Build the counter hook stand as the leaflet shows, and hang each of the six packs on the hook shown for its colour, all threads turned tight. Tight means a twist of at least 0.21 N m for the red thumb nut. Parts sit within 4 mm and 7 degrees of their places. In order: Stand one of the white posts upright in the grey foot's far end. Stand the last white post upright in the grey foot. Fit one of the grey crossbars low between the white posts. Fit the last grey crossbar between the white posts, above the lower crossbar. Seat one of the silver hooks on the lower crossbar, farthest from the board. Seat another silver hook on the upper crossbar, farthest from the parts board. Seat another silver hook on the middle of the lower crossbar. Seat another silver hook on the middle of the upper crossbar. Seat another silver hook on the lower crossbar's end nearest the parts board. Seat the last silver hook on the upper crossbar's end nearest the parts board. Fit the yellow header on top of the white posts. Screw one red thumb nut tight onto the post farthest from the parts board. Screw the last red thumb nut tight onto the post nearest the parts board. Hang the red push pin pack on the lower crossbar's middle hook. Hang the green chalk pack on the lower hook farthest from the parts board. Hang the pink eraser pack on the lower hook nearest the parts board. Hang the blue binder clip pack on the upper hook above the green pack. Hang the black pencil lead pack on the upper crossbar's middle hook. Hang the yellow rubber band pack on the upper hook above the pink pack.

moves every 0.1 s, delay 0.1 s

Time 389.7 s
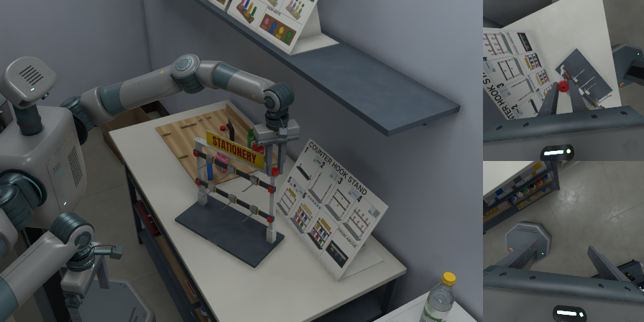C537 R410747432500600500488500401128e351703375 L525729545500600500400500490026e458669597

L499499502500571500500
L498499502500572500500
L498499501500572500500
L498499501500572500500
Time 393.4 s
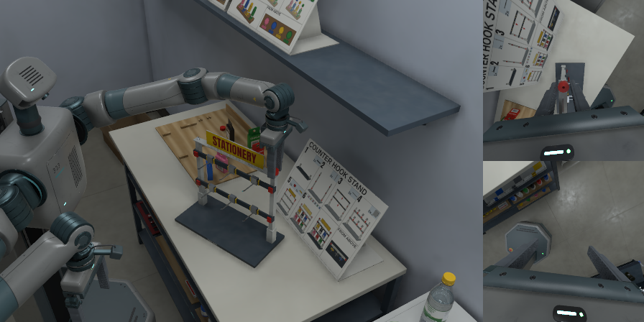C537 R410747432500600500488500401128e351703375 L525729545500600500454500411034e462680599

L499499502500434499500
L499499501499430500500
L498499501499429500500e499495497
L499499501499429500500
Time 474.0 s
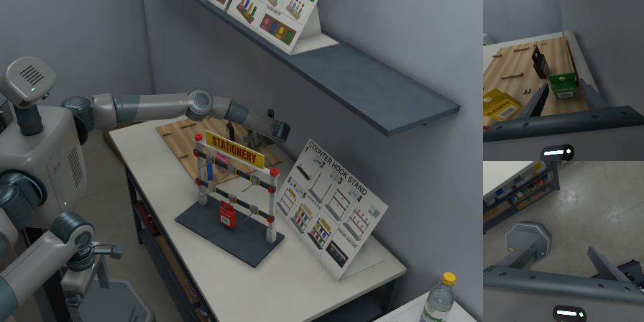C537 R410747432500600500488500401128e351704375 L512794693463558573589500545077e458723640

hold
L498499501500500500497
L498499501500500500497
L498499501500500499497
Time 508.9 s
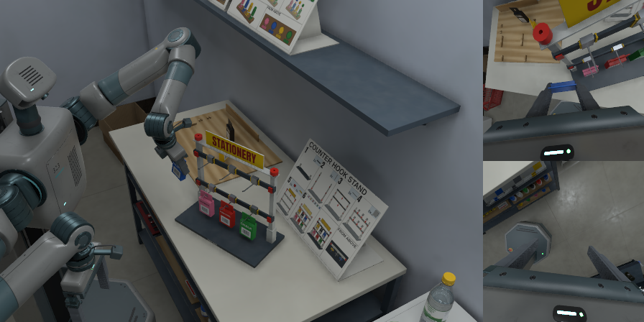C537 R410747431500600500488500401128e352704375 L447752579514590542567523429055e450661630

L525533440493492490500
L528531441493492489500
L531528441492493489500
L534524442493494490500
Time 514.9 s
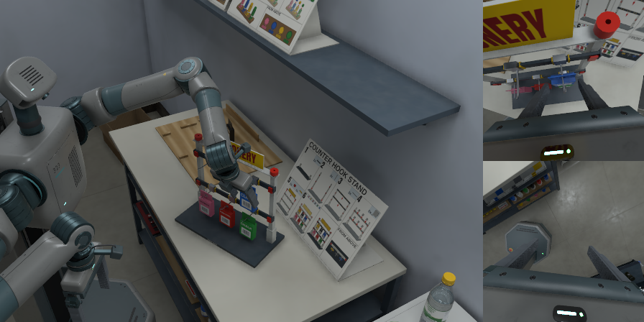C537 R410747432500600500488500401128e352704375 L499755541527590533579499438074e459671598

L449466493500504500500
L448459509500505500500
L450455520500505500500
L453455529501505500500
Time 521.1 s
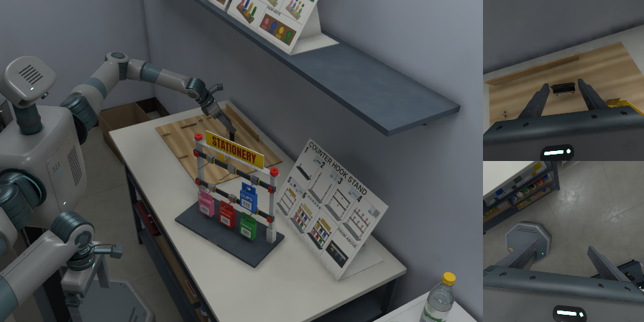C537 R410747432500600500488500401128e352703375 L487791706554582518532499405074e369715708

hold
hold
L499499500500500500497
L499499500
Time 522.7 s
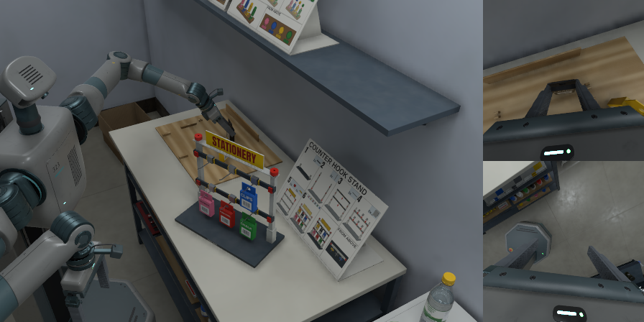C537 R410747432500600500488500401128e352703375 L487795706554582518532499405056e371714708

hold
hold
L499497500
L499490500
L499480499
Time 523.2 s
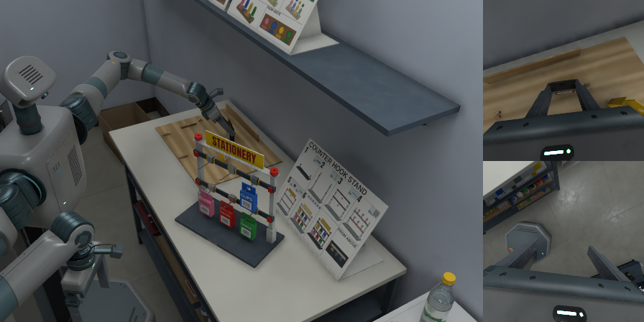C537 R410747432500600500488500401128e352703375 L487794706554582518532499405055e370714708

L497464495
L495450490
L491441482501499500500
L487438476500498500500
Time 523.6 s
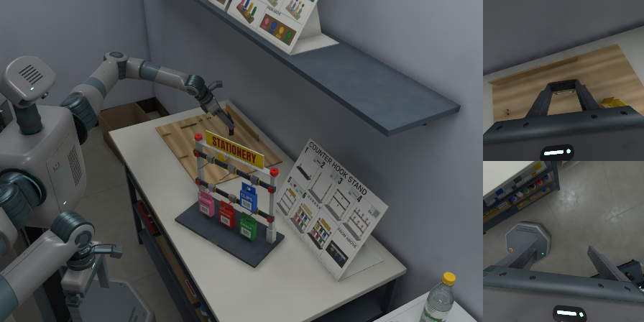C537 R410747432500600500488500401128e352703375 L487783704554582518532499405055e368715708

L484438470500496500500e496502500
L482440466500495501500e501501500
L481442463500495501500
L481444461500495501500
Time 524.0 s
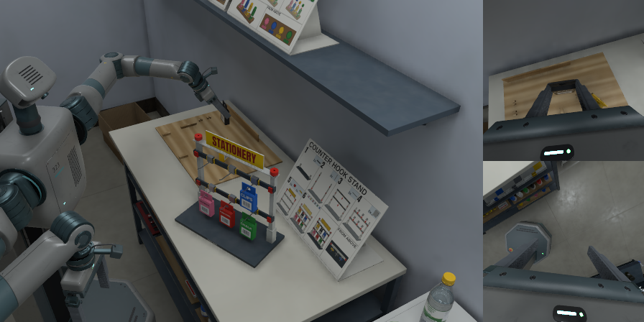C537 R410747432500600500488500401128e352704375 L482763695553582520536499407055e365715708

L480447458500494501500
L480448455500494501500
L480450453499494501500
L480452451499494501500
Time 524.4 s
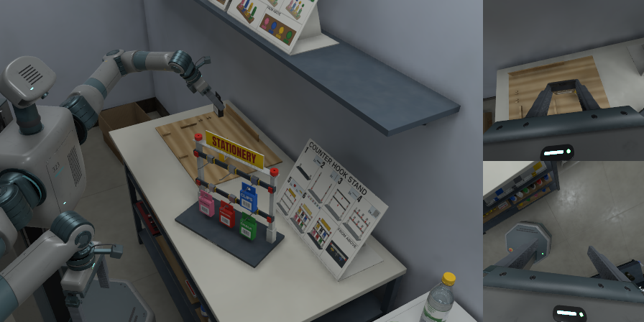C537 R410747432500600500488500401128e352703375 L475745681551583523542500409055e370712708

L480454449500494501500
L480456447500494501500
L480458446500494501500
L481460444500494501500e546458484
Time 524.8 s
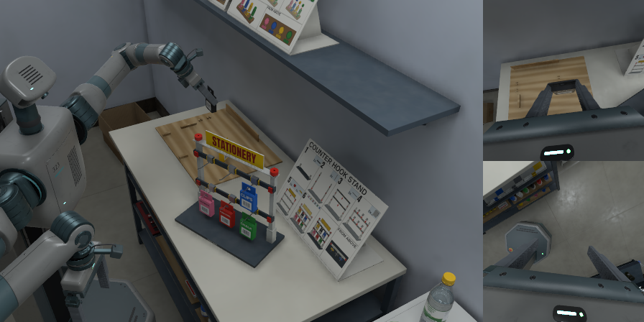C537 R410747432500600500488500401128e352703375 L469730664549583526548499412055e381705706

L482463442500494501500
L482465440500494501500
L483469438500494501500e550446468
L484472436499495500500e544438461
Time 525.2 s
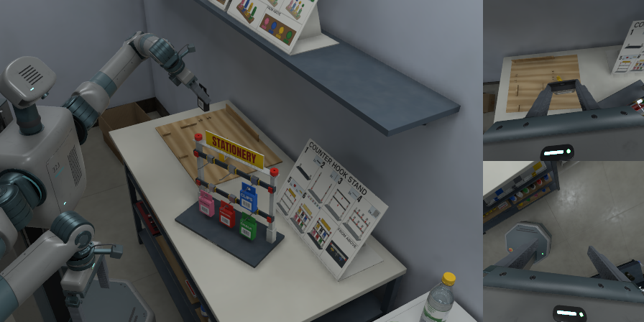C537 R410747432500600500488500401128e352704375 L464718645547583530554500416055e396690700

L485476435499495500500e535428456
L485479433500494500500e528418448
L486483432500494501500e521414440
L488487432500494501500e521423434
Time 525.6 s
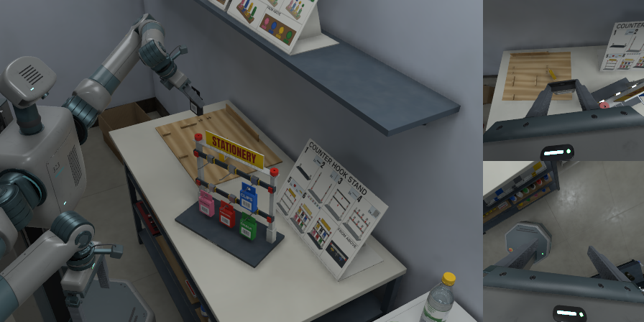C537 R410747432500600500488500401128e352703375 L459711624545583532559500419055e409668686

L490493432499494500500e525437430
L492499431499494500500e530451427
L495506431499494500500e533461424
L498512432499494500500e534471422
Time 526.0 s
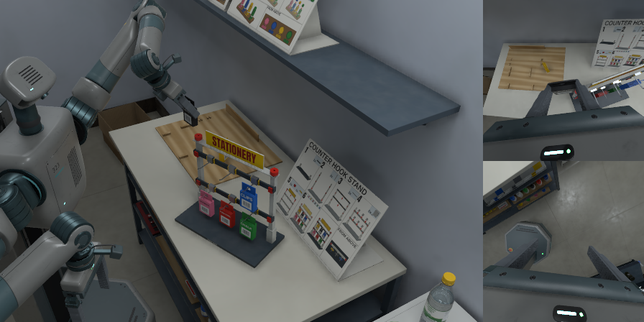C537 R410747432500600500488500401128e352703375 L456708601543583536564500424055e417645664

L501518433499495500500e534480421
L503523435499495500500e534489422
L506529438500495500500e534498423
L509535441500495500500e533506425
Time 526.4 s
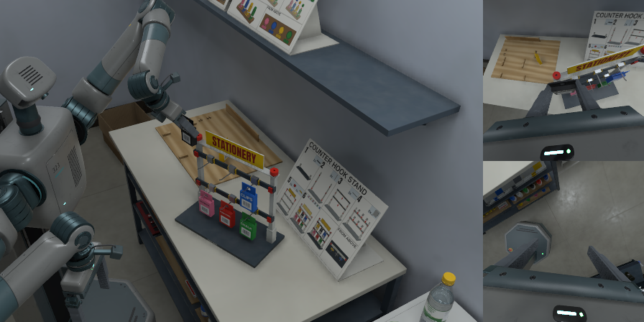C537 R410747431500600500488500401128e352703375 L457714579540583539569500428055e428636638

L513540446500495499500
L516544450499495499500
L519548456499495499500
L521552461499495499500
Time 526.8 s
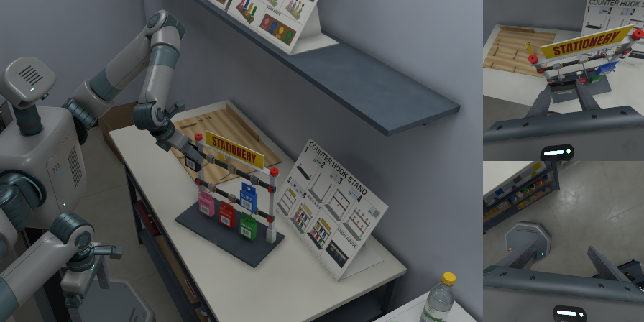C537 R410747431500600500488500401128e352704375 L462728560538582542574500433055e439639613

L525555468500495499500e528536452
L528556476500495499500e527540461
L530552486e527544476
L531546496499498499500
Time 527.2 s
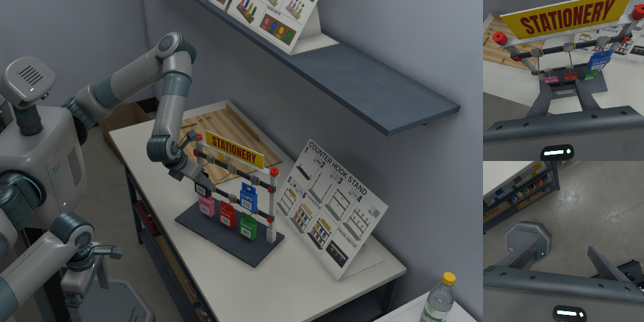C537 R410747431500600500488500401128e352703375 L470745550535582545578501438055e448650597

L527533505
L520520510
L512509509
hold
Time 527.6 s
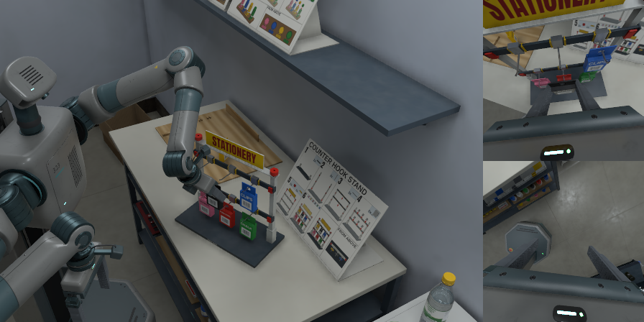C537 R410747432500600500488500401128e352703375 L479756551535582545579500439055e454661595

hold
hold
hold
hold
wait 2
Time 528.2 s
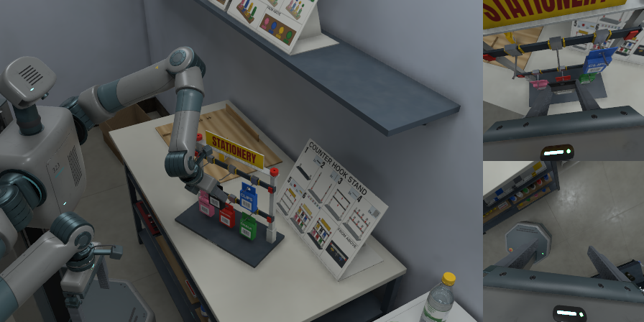C537 R410747432500600500488500401128e352703375 L480757551536582545579499439055e455662596

L498499503
hold
hold
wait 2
L501495503
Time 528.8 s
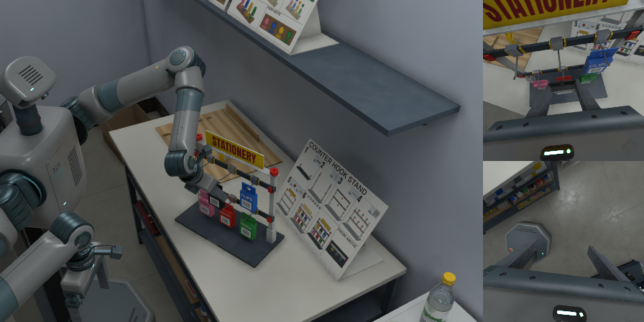C537 R410747432500600500488500401128e352703375 L479757552536582545579499439055e455662597

L502492505
L503489507
L503489508
L505491510
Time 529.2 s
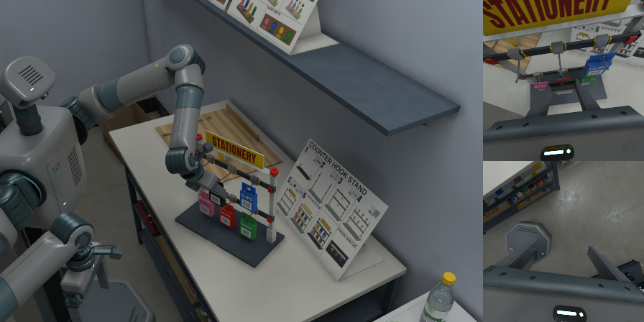C537 R410747432500600500488500401128e352703375 L480755553536582545579499439055e454661598

L507495512
L509499514
L509502515
L509503515
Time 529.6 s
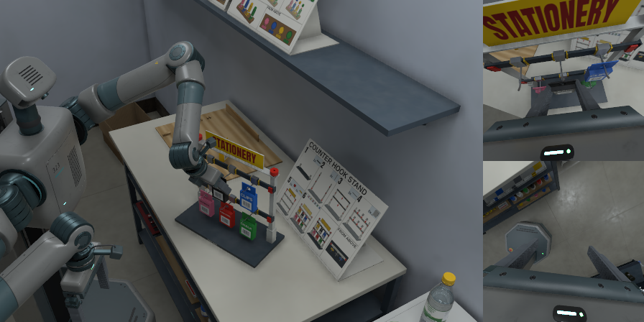C537 R410747432500600500488500401128e352703375 L483753557535582545579499439055e454660603

L509503514
L508501513
L507501511
L505500508
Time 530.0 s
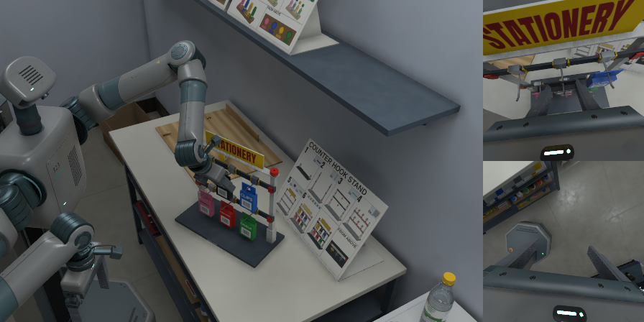C537 R410747432500600500488500401128e352703375 L486754561535582545579499439055e454661606

L503500505
L501500503
hold
hold
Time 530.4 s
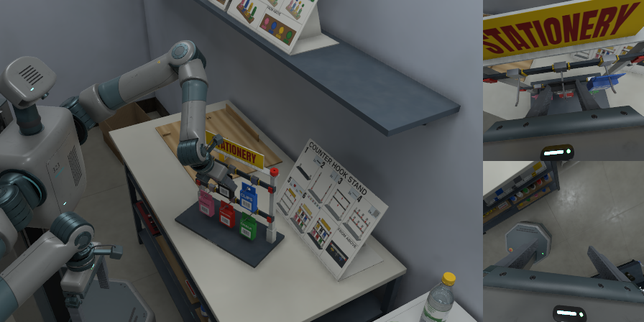C537 R410747432500600500488500401128e351703375 L487755562535582545579500439055e454662608

hold
L499500501
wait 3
L500500500
L500501500
L500502500
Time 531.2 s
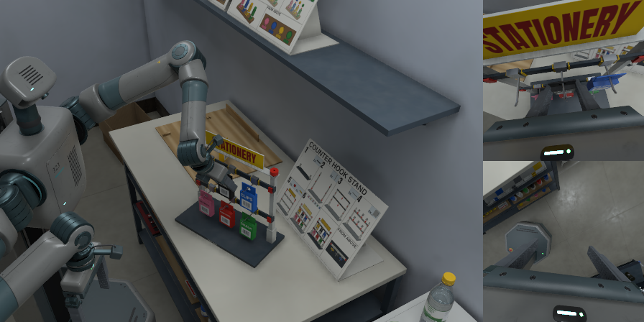C537 R410747432500600500488500401128e352703375 L487755562536582545579499439055e455662608

L499501500500500500519
hold
L499500501
hold
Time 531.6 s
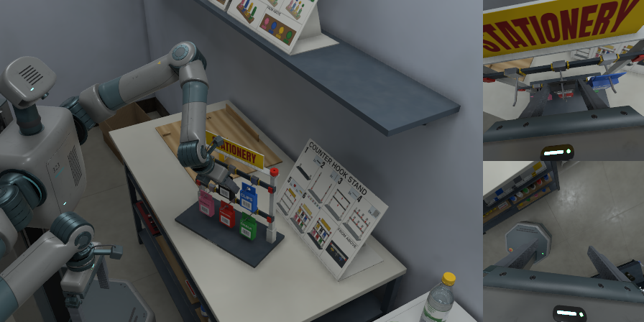C537 R410747432500600500488500401128e352703375 L487756562535582545579500439074e455662607

L499499500
L494499494
L486498486
L475493477
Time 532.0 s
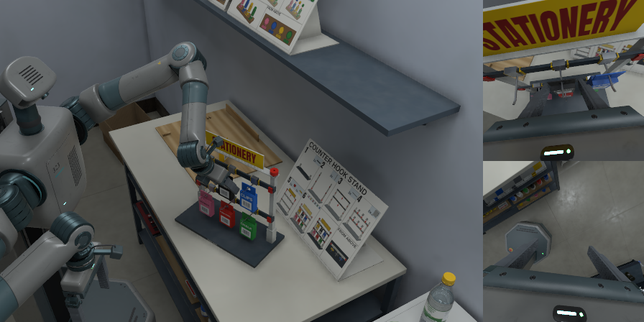C537 R410747432500600500488500401128e352703375 L486756560535582545579500439074e455662606

L465484473e493486473
L457470480e487476481
L454458491499498500500e481467494
L455449505496493501500
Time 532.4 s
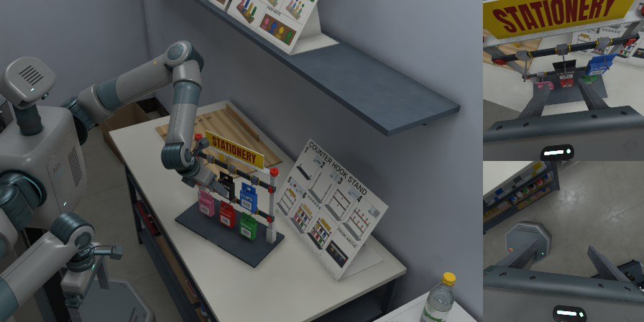C537 R410747431500600500488500401128e352703375 L476750553536582545579499439074e453658599

L457446515494487501500
L460445524492483502500
L463446530492480502500
L466448537492479503500e472472548
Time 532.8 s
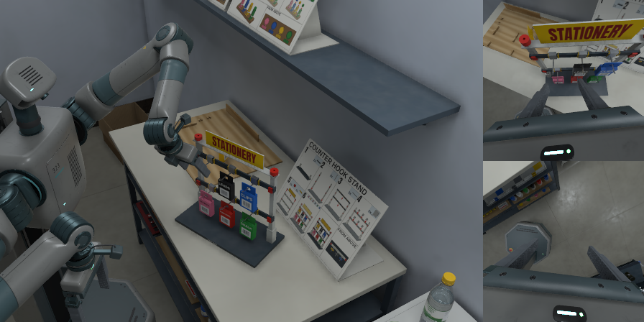C537 R410747432500600500488500401128e352703375 L462732557529585543586496450074e445647606

L469451544493478503500
L474458552494478503500
L479467559495477503500
L488481565495477503500e476504566
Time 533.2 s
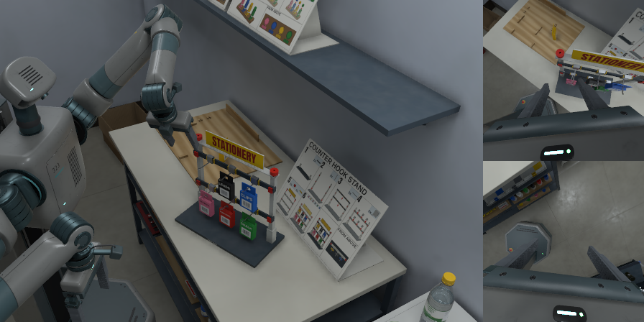C537 R410747432500600500488500401128e352703375 L452717571517589542596495472074e436638623

L495494569496477503500e480513566
L503509569497477503500e485522563
L508519566498477503500e490528557
L513528562498477503500e494533550
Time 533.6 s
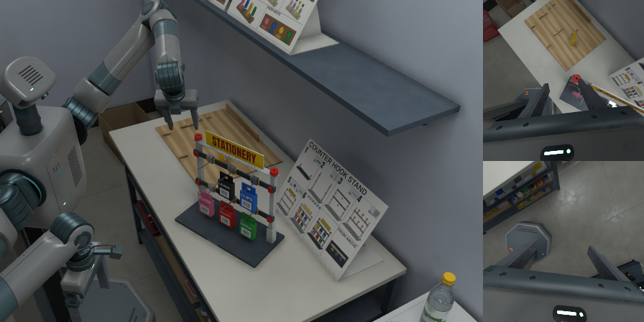C537 R410747432500600500488500401128e352703375 L451716593503592540600497499074e428641645

L516533559499478502500e496535544
L517537557500478502500e498536539
L518539555501478503500e499535533
L519541554501478503500e500534528
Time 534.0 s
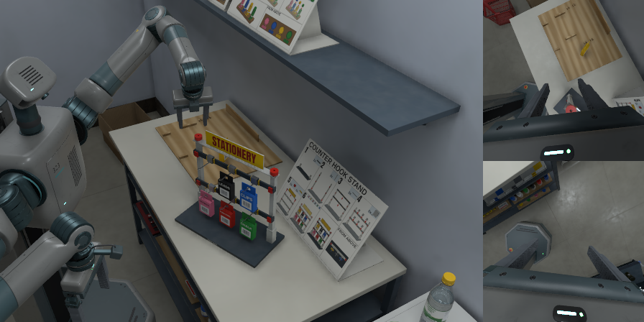C537 R410747432500600500488500401128e351704375 L458728614488592537596501527074e426655664

L519542552502478503500
L520542552503478503500
L520542551504478503500
L521542551504478503500
